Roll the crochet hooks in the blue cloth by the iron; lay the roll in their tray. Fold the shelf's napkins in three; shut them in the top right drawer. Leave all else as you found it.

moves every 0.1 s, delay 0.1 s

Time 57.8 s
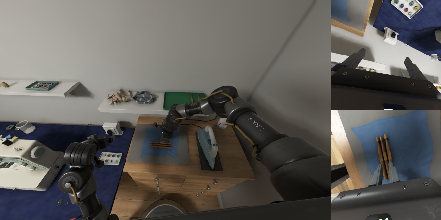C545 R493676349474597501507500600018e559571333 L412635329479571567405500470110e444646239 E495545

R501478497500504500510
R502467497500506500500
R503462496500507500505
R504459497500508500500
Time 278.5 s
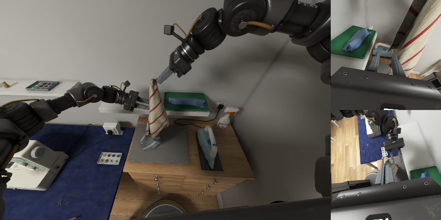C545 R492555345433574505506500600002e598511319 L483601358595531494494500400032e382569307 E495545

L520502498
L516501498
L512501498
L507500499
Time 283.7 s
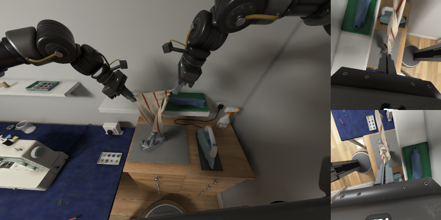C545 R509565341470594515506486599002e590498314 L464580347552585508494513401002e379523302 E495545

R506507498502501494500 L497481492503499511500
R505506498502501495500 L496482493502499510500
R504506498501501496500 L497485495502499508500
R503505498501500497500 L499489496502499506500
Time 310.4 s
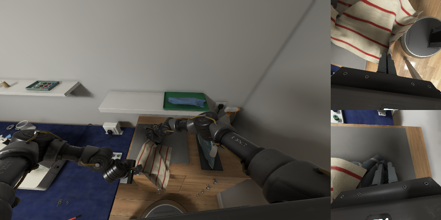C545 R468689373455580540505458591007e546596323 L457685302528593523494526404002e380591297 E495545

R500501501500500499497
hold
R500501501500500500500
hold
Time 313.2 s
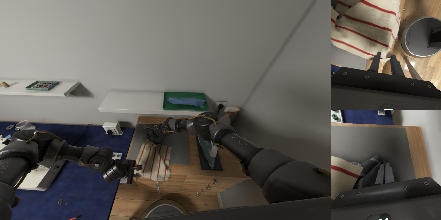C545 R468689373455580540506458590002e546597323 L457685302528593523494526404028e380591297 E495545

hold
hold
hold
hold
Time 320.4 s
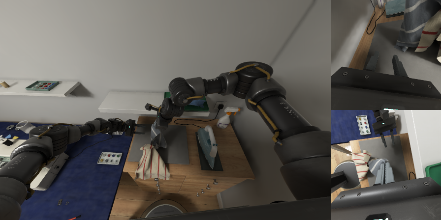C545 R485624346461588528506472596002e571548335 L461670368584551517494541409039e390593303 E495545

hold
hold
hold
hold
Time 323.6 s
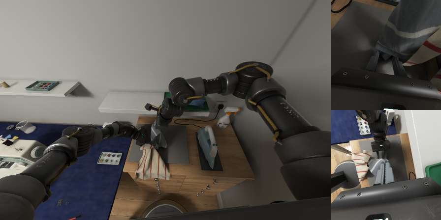C545 R485624346461588528506472596002e571548335 L480689353579561495494500400038e411601307 E495545

hold
hold
L500500500500500500494
L500501500
hold
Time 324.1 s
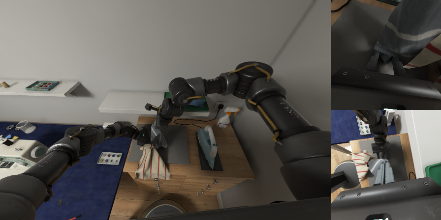C545 R485624346461588528506472596002e571548335 L481689353579561495493500400034e412601308 E495545

L500501500
hold
L500500500500500500494
L501500500
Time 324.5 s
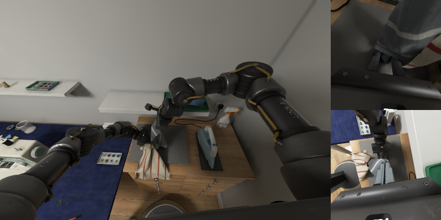C545 R485624346461588528506472596002e571548335 L480690353579561495494500400032e412602307 E495545

hold
hold
L500500499500500500494
hold
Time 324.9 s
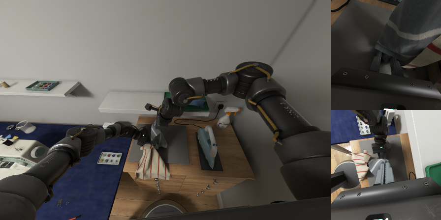C545 R485624346461588528506472596002e571548335 L481690353579561495494500400020e412602308 E495545

L500500500500500500497
hold
L501499500
hold
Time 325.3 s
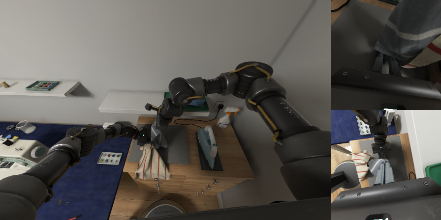C545 R485624346461588528506472596002e571548335 L481690353579561495494500400017e412602308 E495545

L500500500500500500495
L500500500
hold
hold
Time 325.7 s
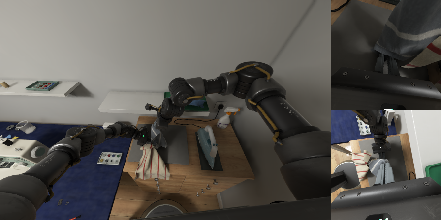C545 R485624346461588528506472596002e571548335 L481690353579561495493500400012e412602308 E495545

L500500500500500500496
hold
L501500499
hold
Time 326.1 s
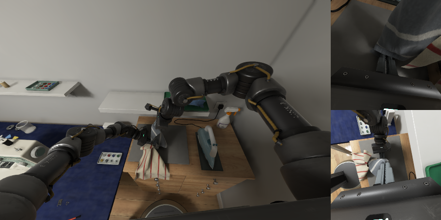C545 R485624346461588528506472596002e571548335 L481690353579561495493500400005e412602308 E495545

hold
hold
L500500500500500500497
hold
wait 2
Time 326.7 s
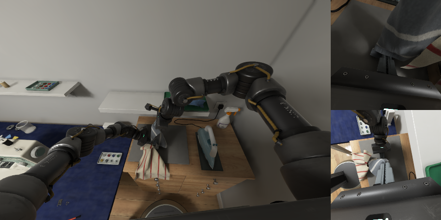C545 R485624346461588528506472596002e571548335 L481690353579561495493500400002e412602308 E495545

hold
hold
L500500500500500500504
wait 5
L494498501501500500500
L488495502
L481492504502500500500
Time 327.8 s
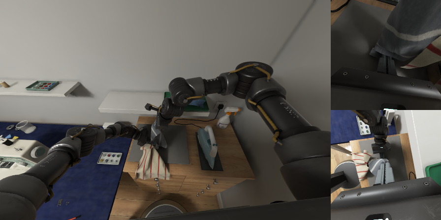C545 R485624346461588528506472596002e570548335 L479689353579561495493501400002e410601307 E495545

L477490504503500500500
L475488505503500500500
L476487505503500499500
L478486506504500499500
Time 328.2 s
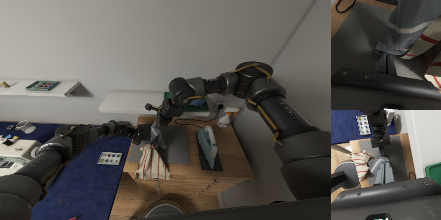C545 R485624346461588528506472596002e571548335 L470685355579561498494504400002e402597307 E495545

L478484507506500498500
L478482507506500498500
L479482506505500499500
L480481507506500499500
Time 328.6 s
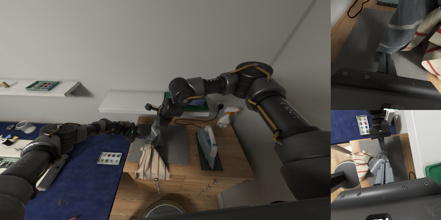C545 R485624346461588528506472596002e571548335 L462679357580560502494511401002e395593305 E495545

L480480508506501498500
L481480508505501498500
L483480508505500499500
L487483506504500499500
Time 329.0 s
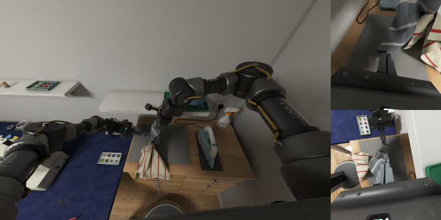C545 R485624346461588528506472596002e571548335 L453670361581558507494520402002e386587303 E495545

L491487505503500499500
L495492503
L498498500501500500500
hold
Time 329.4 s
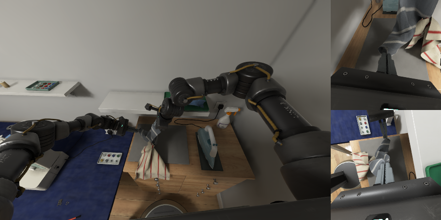C545 R485624346461588528506472596002e571548335 L449665363582557509494524403002e383585303 E495545

hold
L501500500
hold
hold
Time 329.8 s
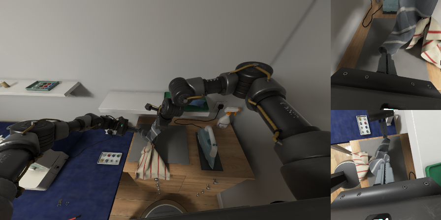C545 R485624346461588528506472596002e571548335 L449666363582557509494524403002e383585303 E495545

L501500500
hold
hold
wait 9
R503504499 L499502503502500500500
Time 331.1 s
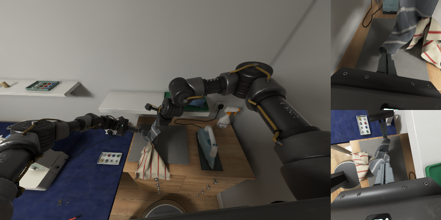C545 R485624346461588528506472596002e571548335 L450666363582557509494524403002e383585303 E495545

R507509499499500500500 L498504506503500499500
R511514498 L498506509505500499500
R513518497 L497507512506500499500
R514520496499500501500 L497507513507500499500
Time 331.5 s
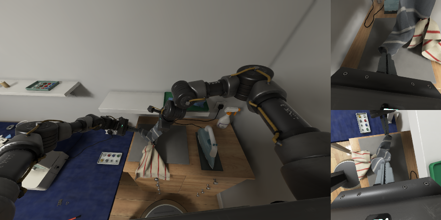C545 R489629345461588527506473596002e574552335 L449668366583555512494530405002e386588303 E495545

R514520496 L497508514507500499500
R515520497499500500500 L496508513507500499500
R514520496 L496508514507500499500
R514520497499500500500e514511497 L495509513507500498500
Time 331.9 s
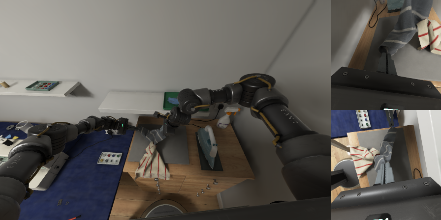C545 R495638344461588526506474596002e581559334 L447671372583552517494539408002e391593304 E495545

R513519496498500500500e514511497 L497508513506500498500
R512515498 L497506510505500499500
R509511498 L498504508504500500500
R504506499 L499502504
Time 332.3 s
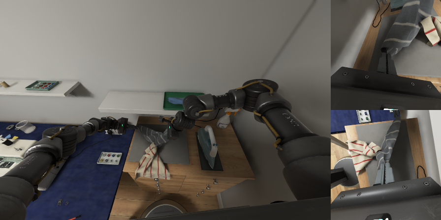C545 R499644342461589525506476597002e585563332 L446674376584550521495546411002e398598305 E495545

R501502499 L500501501501500500500
hold
hold
R500500500
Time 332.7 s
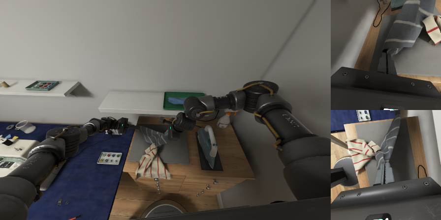C545 R500644342461589525506476597002e586564332 L446674377584549521495547412002e399598305 E495545

hold
hold
hold
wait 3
L500498491498500500500
